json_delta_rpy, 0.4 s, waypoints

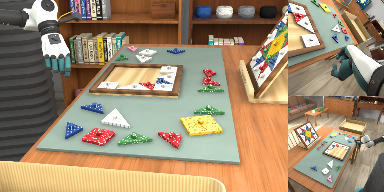R 252 -465 61, 0 0 -100, 28 -96 0, 10, tips 17 29 106, 17 65 108, 6 43 74, -10 40 66, -21 39 59. Base. Camera 333 -1500 414, 15 91 -39, 98 -18 -3

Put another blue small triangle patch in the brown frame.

{"arm": {"position": {"x": 77.1, "y": -87.4, "z": -8.6}, "rotation": {"roll": -0.1, "pitch": 0.3, "yaw": 17.6}, "thumb": {"thumb_x": 0.7, "thumb_y": -0.2, "thumb_z": -0.1}, "index": {"index_x": -0.2, "index_y": -0.5, "index_z": -0.1}, "middle": {"middle_x": -0.2, "middle_y": 0.3, "middle_z": -0.4}, "ring": {"ring_x": -0.1, "ring_y": 0.4, "ring_z": -0.5}, "little": {"little_x": 0.3, "little_y": 0.0, "little_z": 0.0}}, "base": {"forward": 0.1, "left": 0.0, "turn_left": 0.0}}
